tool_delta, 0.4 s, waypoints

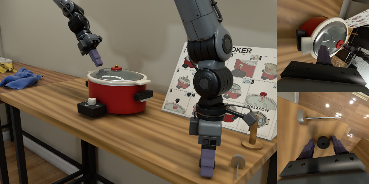R 168 349 609, 0 100 0, -22 0 -98, 60. L -170 195 1181, 47 77 -43, 56 -64 -52, 0. Base. Camera 369, 0 26 96, 100 0 0

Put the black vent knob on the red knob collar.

R500501499500500501467 L500500500500500500501 B500500500
